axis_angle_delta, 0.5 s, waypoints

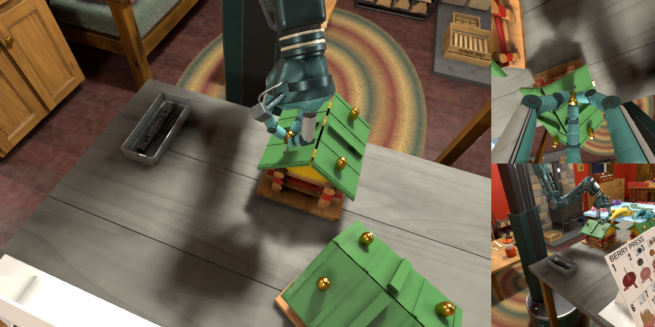R 481 -29 180, 0 0 -100, -98 -22 0, 11, tips 0 -15 151, 12 7 151, -11 6 151. Base. Camera 818 -150 590, -56 8 -82, 10 99 2

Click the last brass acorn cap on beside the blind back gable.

position: -0.1 0.0 -2.1; rotation: -0.51 0.86 -0.01 0.5; gripper: 2.3; thumb: 0.0 2.7 -1.8; index: -3.1 -2.1 -2.8; middle: 3.1 -1.9 -2.6
base: 0.0 0.0 0.0
